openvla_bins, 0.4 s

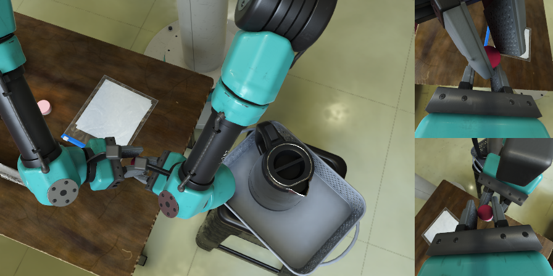R -151 49 823, 79 -4 61, 30 89 -34, 30. L -138 74 870, -75 -10 65, 40 -86 32, 32. Camera 990, 0 -35 -94

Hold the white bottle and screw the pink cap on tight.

128 128 128 128 148 183 61 128 125 129 128 108 73 59
